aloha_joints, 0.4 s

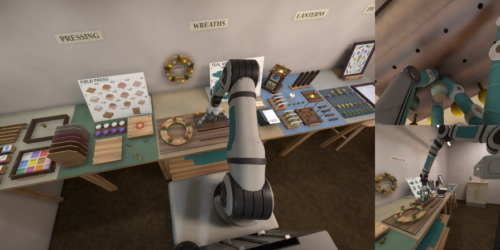R joints 12 61 86 0 33 -14, 628 -123 44, 0 0 -100, 100 3 0, 10, tips 0 -12 147, 111 -36 131, 7 10 147, -8 11 147, -110 -35 132. Torso joints 858. Base. Camera 13 173 942, 55 -10 -83, -19 -98 0
[0.213, 1.056, 1.507, -0.007, 0.578, -0.239, 0.06, 0.000, -0.012, 0.147, 0.111, -0.036, 0.131, 0.007, 0.010, 0.147, -0.008, 0.011, 0.147, -0.110, -0.035, 0.132, 0.858, 0.000, 0.000, 0.000]

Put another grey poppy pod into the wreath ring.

[0.214, 1.045, 1.514, -0.007, 0.583, -0.241, 0.02, 0.000, -0.008, 0.145, 0.112, -0.036, 0.130, 0.006, 0.008, 0.145, -0.005, 0.008, 0.145, -0.112, -0.036, 0.130, 0.858, 0.000, 0.000, 0.000]
